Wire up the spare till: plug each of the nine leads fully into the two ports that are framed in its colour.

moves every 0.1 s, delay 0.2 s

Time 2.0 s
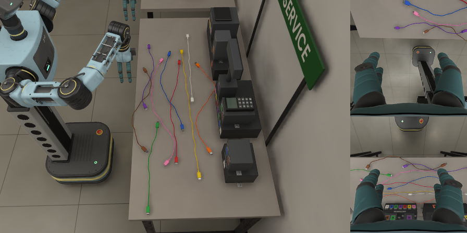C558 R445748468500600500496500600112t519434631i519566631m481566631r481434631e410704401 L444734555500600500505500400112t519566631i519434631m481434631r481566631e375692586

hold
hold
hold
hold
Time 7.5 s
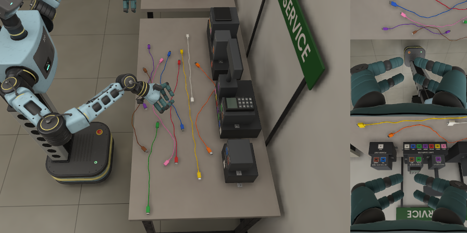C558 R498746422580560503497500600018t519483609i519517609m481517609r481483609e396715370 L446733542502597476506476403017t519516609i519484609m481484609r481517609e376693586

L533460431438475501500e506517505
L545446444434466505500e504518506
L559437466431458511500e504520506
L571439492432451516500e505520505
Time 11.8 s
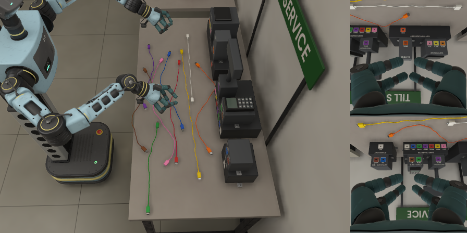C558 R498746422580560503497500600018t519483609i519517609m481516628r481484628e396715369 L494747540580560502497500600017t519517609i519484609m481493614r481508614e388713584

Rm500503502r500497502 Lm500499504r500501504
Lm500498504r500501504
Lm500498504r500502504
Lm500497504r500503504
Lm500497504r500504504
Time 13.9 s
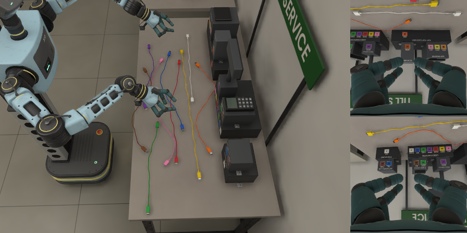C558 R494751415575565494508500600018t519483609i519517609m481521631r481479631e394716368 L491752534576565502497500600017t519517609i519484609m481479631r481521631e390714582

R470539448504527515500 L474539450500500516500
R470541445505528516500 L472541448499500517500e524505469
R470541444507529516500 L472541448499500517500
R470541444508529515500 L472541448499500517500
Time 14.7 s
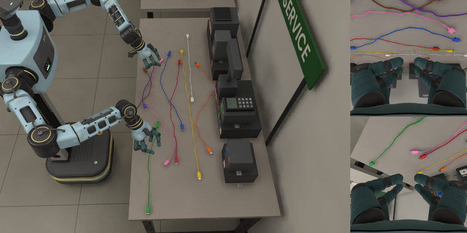C558 R474779378536588469567499575018t519483609i519517609m481521631r481479631e386721360 L473780500546589502496500600017t519517609i519484609m481479631r481521631e404719561

R476535451511525509500 L477534457499501514500e512516459
R479529458509520507500 L481529464499501511500
R484521469507515505500 L486521474500501508500
R489514479504509503500 L489515483500500505500
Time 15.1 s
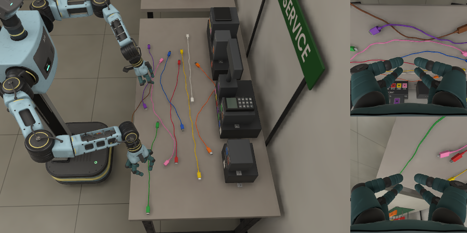C558 R465792361516595474586500551018t519483609i519517609m481521631r481479631e382725358 L465792484530595501497499600017t519517609i519484609m481479631r481521631e409725548

R494507489502505501500 L493508492
Re502498501
hold
hold
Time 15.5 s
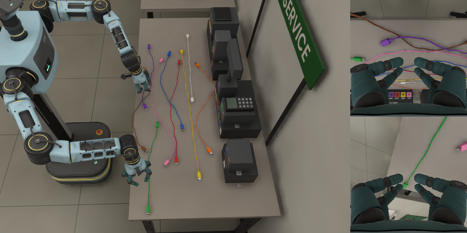C558 R462797355511597477590500543018t519483609i519517609m481521631r481479631e382726357 L462796479526597502497499600017t519517609i519484609m481479631r481521631e409727543

hold
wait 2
R498499502
L499499502
R499498502
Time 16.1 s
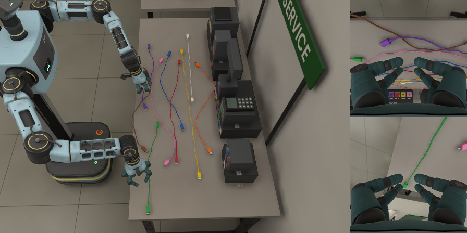C558 R462796355511597476590500543018t519483609i519517609m481521631r481479631e382725358 L462796479526597502497499600017t519517609i519484609m481479631r481521631e409727543

hold
hold
R499499501
hold
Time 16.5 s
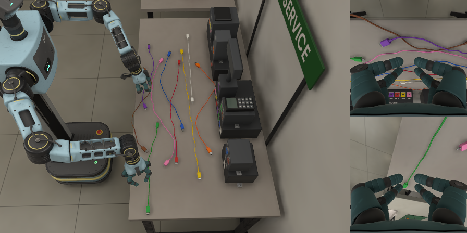C558 R462796355511597476590500543018t519483609i519517609m481521631r481479631e382725358 L462796479526597501497499600017t519517609i519484609m481479631r481521631e409727543

B502501500
B508505500
B516510500
B525516500
B533521500
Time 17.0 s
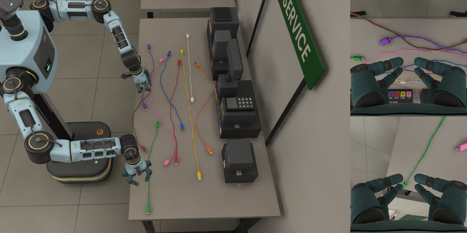C558 R464796356512597477590500543018t519483609i519517609m481521631r481479631e383725358 L463796480526596502497499600017t519517609i519484609m481479631r481521631e410727544

B541526500
B547530500
B551533500
B554535500
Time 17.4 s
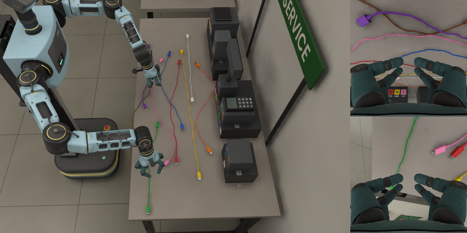C558 R481796368511597476590500544018t519483609i519517609m481521631r481479631e400725370 L480796492526597502497499600017t519517609i519484609m481479631r481521631e427727556

B556536500
B557536500
B556535500
B553533500
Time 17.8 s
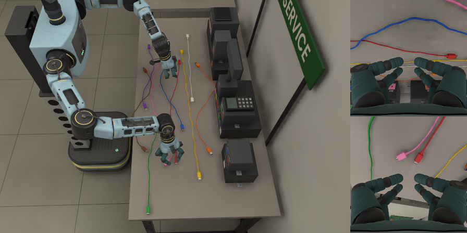C558 R503796383511596476590500543018t519483609i519517609m481521631r481479631e422725385 L502796507526597501497499600017t519517609i519484609m481479631r481521631e449727571

B549531500
B544528500
B538524500
B531520500
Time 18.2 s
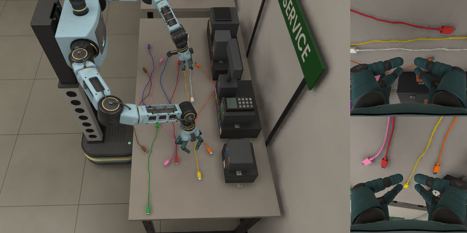C558 R523796397511597476590500543018t519483609i519517609m481521631r481479631e442725399 L523796521526597501497499600017t519517609i519484609m481479631r481521631e469727585

B522514500
B513509500
hold
L497498499500500500500
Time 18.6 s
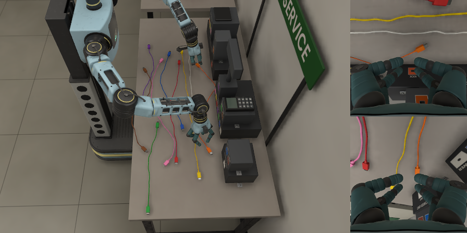C558 R533796404511596476590500543018t519483609i519517609m481521631r481479631e451725406 L532797528526597501497499600017t519517609i519484609m481479631r481521631e479727592

hold
hold
hold
hold
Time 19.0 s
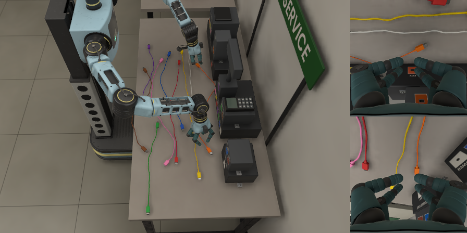C558 R532796403512597477590500543018t519483609i519517609m481521631r481479631e451725406 L532796527526597501497499600017t519517609i519484609m481479631r481521631e479727592

hold
hold
R505500501 L497501500
R513501501 L497504500
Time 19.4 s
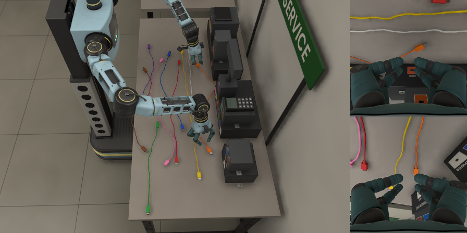C558 R532796403511597476590500543018t519483609i519517609m481521631r481479631e452725406 L532796528526597501497499600017t519517609i519484609m481479631r481521631e479727592

R519502502 L498506501
R518502502 L498506501499500500500
R511501502
hold
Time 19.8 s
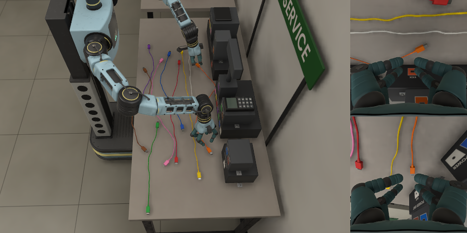C558 R538797404511597477590500543018t519483609i519517609m481521631r481479631e457726409 L532798528526597501497500600017t519517609i519484609m481479631r481521631e479728592

hold
hold
hold
L503508500
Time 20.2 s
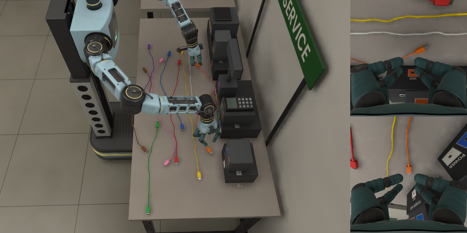C558 R539797404511597476590500543018t519483609i519517609m481521631r481479631e458726410 L531798527526597501497500600017t519517609i519484609m481479631r481521631e479729592

L507518499
L510531499
L511538499
L509536499500500499500
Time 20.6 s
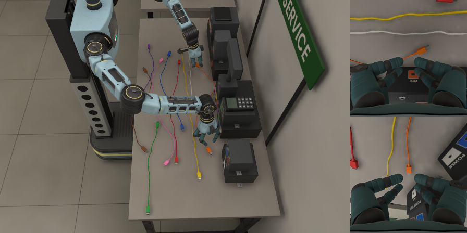C558 R539797404511596476590500543018t519483609i519517609m481521631r481479631e458726410 L533802527525597501497500600017t519517609i519484609m481479631r481521631e479730591

L506529500
L502517501
hold
hold
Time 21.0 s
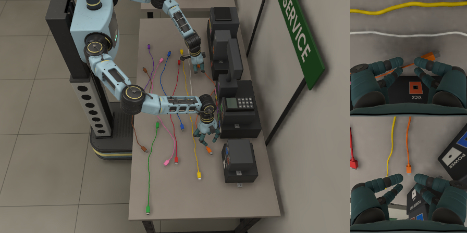C558 R539797404511597476590500543018t519483609i519517609m481521631r481479631e458726410 L536814527526597501497500600017t519517609i519484609m481479631r481521631e478738585

hold
L491499500
L483499499m500499500
L474499498r500501500e501495509
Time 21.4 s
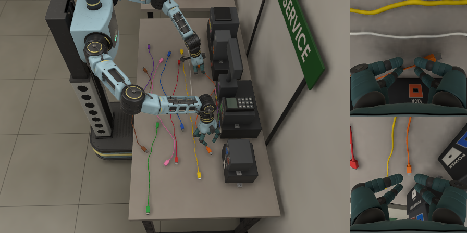C558 R539797404511597476590500543018t519483609i519517609m481521631r481479631e458726410 L536815527526597501497500600017t519517609i519484609m481479631r481521631e478738585

L471499497
L472499497
L477499498
L486493499
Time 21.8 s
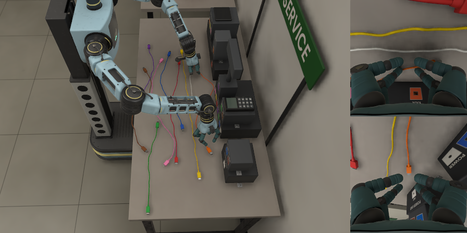C558 R539797404511597476590500543018t519483609i519517609m481521631r481479631e458727410 L527815525527596501497500600017t519517609i519484609m481478631r481522631e478736589

L495485500
L501474501m500501500r500499500
L503466501
L503463501
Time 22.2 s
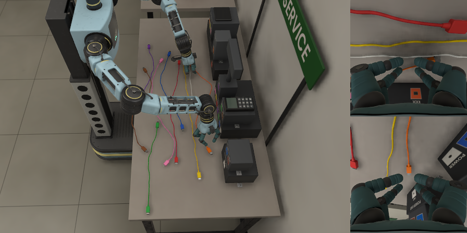C558 R539797404511597476590500543018t519483609i519517609m481521631r481479631e458727410 L525811525526596501497500600017t519517609i519484609m481478631r481522631e478734591

L503465501
L502477501
L501488501
hold
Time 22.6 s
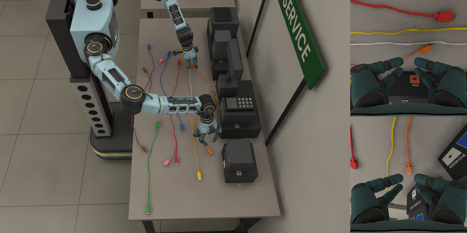C558 R539797404511597476590500543018t519483609i519517609m481521631r481479631e458727410 L526800525526597501497500600017t519517609i519484609m481479631r481521631e479730592

L499499501
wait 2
R497499502 L497499502500496500500
R496499503 L496499502500490500500e501497495
R495499504 L494499503500483500500
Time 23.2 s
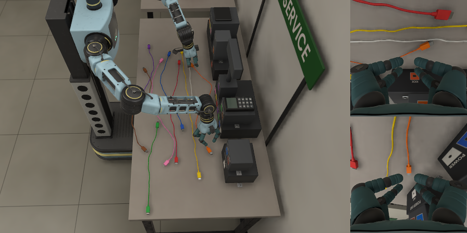C558 R539797404511597476590500543018t519483609i519517609m481521631r481479631e458727410 L526799525526597501497500600017t519517609i519484609m481479631r481521631e479729592

R494498504500499500500 L492499504500476500500
R493498505 L491498505500470500500
R492498506 L490498506500465500500
R491498507 L490498507500462500500
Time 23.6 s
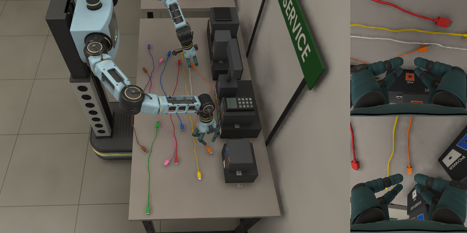C558 R538797404512596476590500544018t519483609i519517609m481521631r481479631e457726410 L525798526525597505480500598017t519517609i519484609m481479631r481521631e479728591

R490498507 L490499508500461500500
R489498509500499500500 L491498508500461500500e501501489
R488498509 L492498508500461500500
R488498509 L493498509500461500500
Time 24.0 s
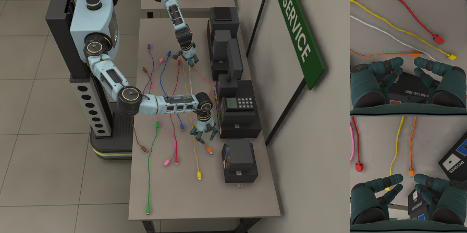C558 R535797407512596476590500544018t519483609i519517609m481521631r481479631e454726408 L521798528520597516437500577017t519517609i519484609m481479631r481521631e479730588

R488499509501499500500 L493498509500461500500
R488498509 L493498511500461500500
R488498509500499500500 L494498512501461500500
R489498509 L494498513501461500500
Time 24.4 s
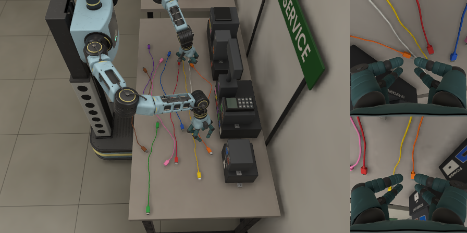C558 R531797409512597477589500545018t519483609i519517609m481521631r481479631e451726406 L519797531510597524409500541017t519517609i519484609m481479631r481521631e479731586

R490499508 L494499513500461500500e500501501
R491499507 L494498514500461500500e500503503
R492498505 L495498514500462500500e499502506
R493498505500499500500 L494498514500466500500
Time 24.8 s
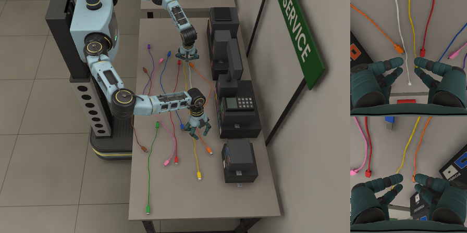C558 R528797412512596477589500546018t519483609i519517609m481521631r481479631e449725404 L517797535499597526400500495017t519517609i519484609m481479631r481521631e479732587

R494498504 L494499513500470500500
R495499504 L494499512500478500500
L494499511500484500500
R498499502
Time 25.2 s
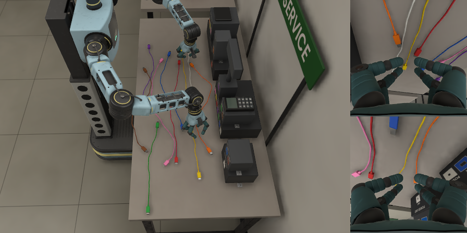C558 R526796413513596477588500547018t519483609i519517609m481521631r481479631e448725404 L515797539489597524408500460017t519517609i519484609m481479631r481521631e479733589

L496499504
hold
hold
hold
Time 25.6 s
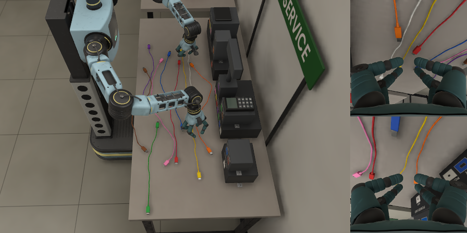C558 R526796414513596477588500547018t519483609i519517609m481521631r481479631e447725404 L514796541486597522415500448017t519517609i519484609m481479631r481521631e478733592

B500499500
B504492500
B511480500
B517471500
R502504496501500501500 B516472500
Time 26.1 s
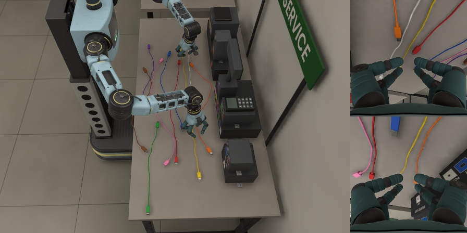C558 R526796413513596477588500547018t519483609i519517609m481521631r481479631e449725400 L514796541486597522415500448017t519517609i519484609m481479631r481521631e480733589

B510482500
hold
L494497508
hold
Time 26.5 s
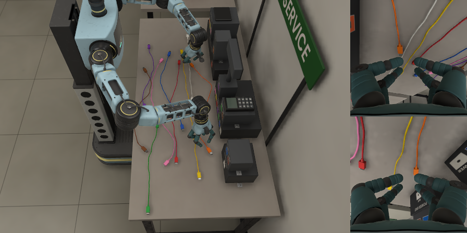C558 R534798401511597478588500547018t519483609i519517609m481521631r481479631e454725392 L522797528486596523415500448017t519517609i519484609m481479631r481521631e485733582

hold
R502503496
hold
hold
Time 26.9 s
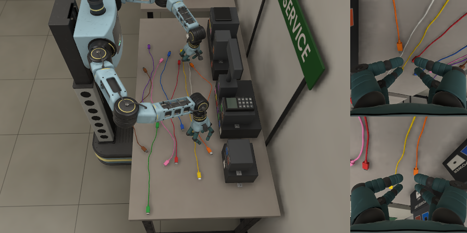C558 R532796404512597477588500547018t519483609i519517609m481521631r481479631e454725393 L520796532486597522415500448017t519517609i519484609m481479631r481521631e485733582

hold
hold
hold
hold
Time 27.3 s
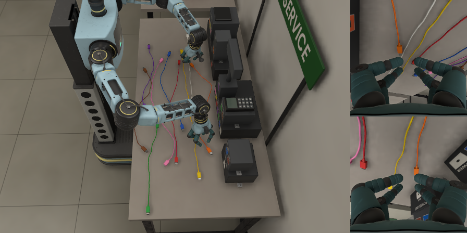C558 R532796403512597477588500547018t519483609i519517609m481521631r481479631e454725393 L520796531486597522415500448017t519517609i519484609m481479631r481521631e485733582

R507501500 L508501500
R514502501 L517502502
R519502502 L522502502
R518503502 L521503502
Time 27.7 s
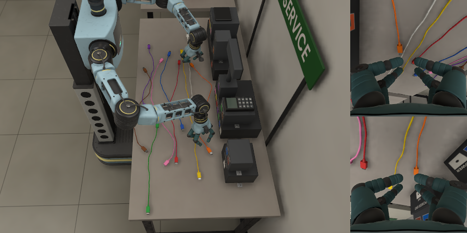C558 R533797403512597477588500547018t519483609i519517609m481521631r481479631e456725394 L522797531486597522415500448017t519517609i519484609m481479631r481521631e485734580

R511502502 L514502501500500499500
R504500501
L500499501
hold
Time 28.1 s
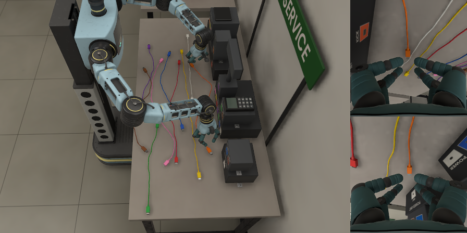C558 R539798403512597477588500547018t519483609i519517609m481521631r481479631e460726397 L529798531486596522415499448017t519517609i519484609m481479631r481521631e485734576

hold
R499509501 L499510501
R500520501 L498520501
R499530501 L497530501
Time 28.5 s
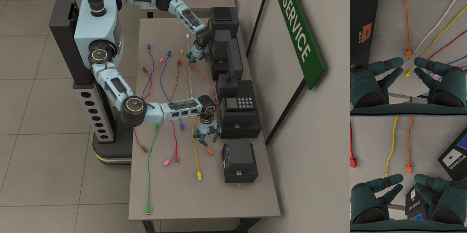C558 R539798403512597477588500547018t519483609i519517609m481521631r481479631e460726397 L529798531487597522415500448017t519517609i519484609m481479631r481521631e485734576

R499533501 L497533502500499500500
R498531502 L497531502
R499526501 L497528502
R499521501 L498522501
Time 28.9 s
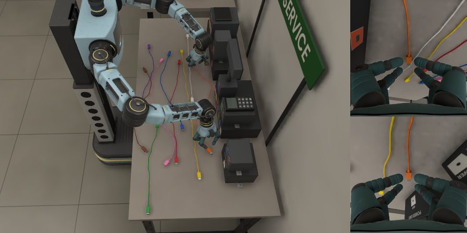C558 R539808403512597477588500547018t519483609i519517609m481521631r481479631e462730398 L528807531486596522415500447017t519517609i519484609m481479631r481521631e484739574

R499516501 L498517501
R498509501
L498504501
hold
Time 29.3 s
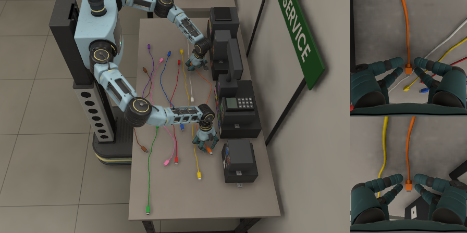C558 R539815403512597477588500547018t519483609i519517609m481521631r481479631e463732400 L528815531486596522415500447017t519517609i519484609m481479631r481520631e483742572

Lm500499500
Rr500498501
Rm500499500r500497501
R499500501r500496501 L500501502m500499500
R499499501m500498500 L500499502r500502501
L500498502m500498500
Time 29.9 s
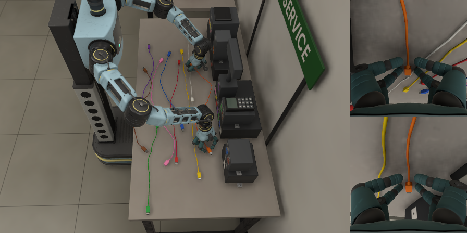C558 R539815403512597477588500547018t519483609i519517609m481521631r481480631e463732400 L528815531486596522415500447017t519517609i519484609m481479631r481519630e483742572

Lm500499500
Rm500501500r500501500 Lm500501500
Rm500502500r500501500 Lm500501500
Rm500503500
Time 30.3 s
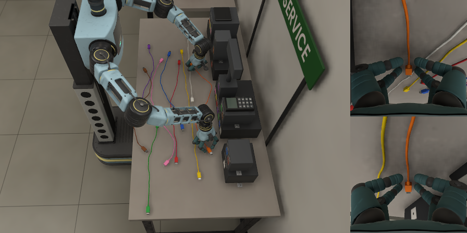C558 R539815403512597477588500547018t519483609i519517609m481520631r481479631e463732400 L528815531486596522415500447017t519517609i519484609m481478631r481521631e483742572

R499499501m500493500r500508500 L499500501500501500500
Rm500485495r500499500
Rr500508500
R499499501m500485494r500515494
Rm500486493r500515494
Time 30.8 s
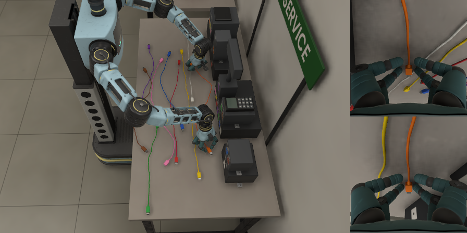C558 R539815403512597477588500547018t519483609i519517609m481511629r481482631e463732400 L528815531486596523415500448017t519517609i519484609m481479631r481521631e483742572

Rm500486493r500514494
hold
hold
hold
